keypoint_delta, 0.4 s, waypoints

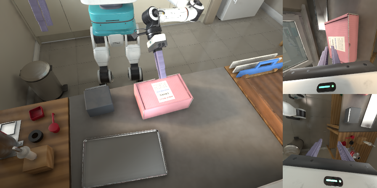R -402 427 644, 4 96 -28, 15 -28 -95, 68. L 104 554 475, 22 64 -74, -18 77 61, 13. Base. Camera 1473, 2 83 56, 100 -2 0

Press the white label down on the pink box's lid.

R500499500 L521537428500499499500499500 B500500500
